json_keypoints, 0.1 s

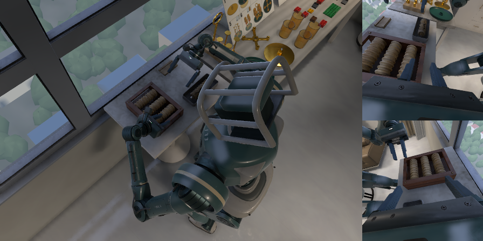R 421 -232 912, 13 81 -57, 99 -17 -1, 110. L 363 -24 871, -14 -82 -56, -98 17 -1, 39. Base. Camera 10 431 1977, 23 -40 -89, -83 -56 4
{"right": {"points": [404.9, -329.4, 980.7, 356.5, -221.6, 912.6, 484.7, -243.3, 911.1]}, "left": {"points": [379.4, 73.9, 938.3, 333.7, -19.0, 870.7, 392.2, -29.3, 871.4]}, "base": [0.0, 0.0, 0.000]}

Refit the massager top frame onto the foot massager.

{"right": {"points": [404.9, -329.3, 980.8, 356.5, -221.5, 912.5, 484.7, -243.2, 911.1]}, "left": {"points": [387.4, 112.5, 960.8, 323.6, 23.3, 892.9, 417.0, 6.1, 894.0]}}
